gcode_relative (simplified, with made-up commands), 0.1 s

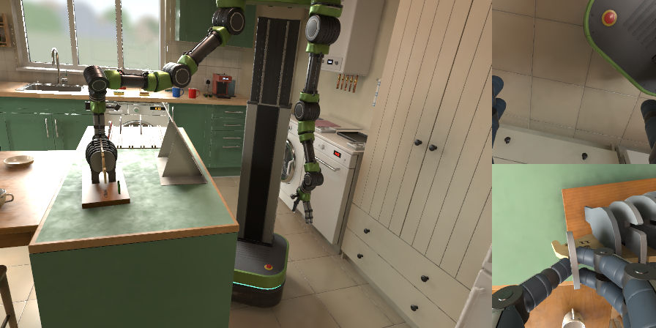R 548 -617 1043, 9 6 -99, 81 58 11, 0, tips 0 -8 145, 12 8 146, -12 9 146. L 145 265 628, 8 6 -100, -82 -56 -10, 126, tips 0 75 145, 12 -74 147, -12 -74 147. Base. Camera 1662 183 1427, -93 -15 -34, -19 98 9

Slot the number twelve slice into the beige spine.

T1 G91 G1 X-0.2 Y-0.3 Z-0.1
